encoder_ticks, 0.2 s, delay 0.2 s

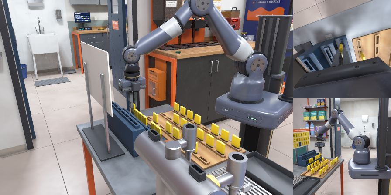R joints 35 51 69 0 60 -110, 502 -314 890, 0 0 -100, -97 26 0, 7. Torso joints 501. Base. Camera 1112 414 1281, -65 -68 -35, -72 69 -1
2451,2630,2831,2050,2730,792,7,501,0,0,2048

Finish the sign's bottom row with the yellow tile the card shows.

2451,2634,2836,2050,2722,792,0,501,0,0,2048
